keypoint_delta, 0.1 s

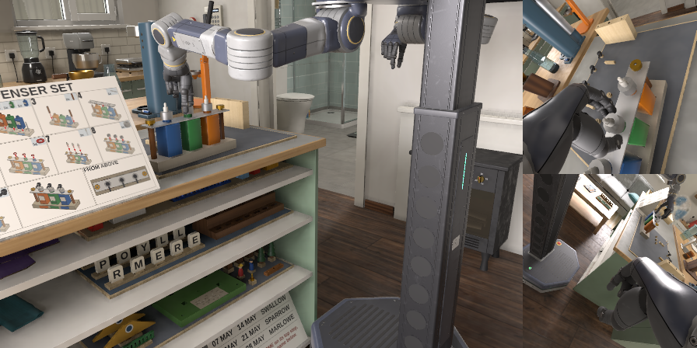R 506 152 1718, 0 100 0, -67 0 -74, 18, tips 15 24 124, 15 70 126, 7 43 74, -10 40 66, -21 39 59. L -218 209 1243, 1 100 -1, 9 -1 -100, 35, tips 14 -21 124, 24 -71 125, 7 -72 125, -10 -43 56, -22 -42 51. Base. Camera 1247, -1 32 95, 100 3 0

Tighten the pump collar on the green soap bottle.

R499500501498501497504501504t500500500i500500500m500500500r500500500l500500500 L501501500522500505475499500t500500500i500499500m500499500r500503505l500502505 B500500500
